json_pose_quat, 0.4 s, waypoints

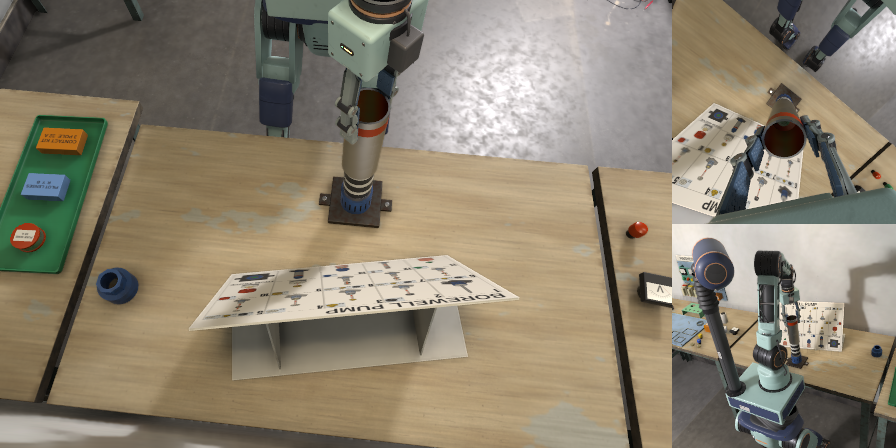R 412 103 286, -1 0 -100, -79 61 1, 59. Base. Camera 799 93 784, -40 -3 -92, -10 99 1
{"arm": {"position": [0.412, 0.103, 0.286], "rotation": [0.003, 0.443, -0.897, -0.002], "gripper": 0.059}, "base": [0.000, 0.000, 0.000]}

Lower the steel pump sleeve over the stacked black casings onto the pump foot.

{"arm": {"position": [0.410, 0.103, 0.282], "rotation": [0.003, 0.652, -0.759, -0.001], "gripper": 0.054}}
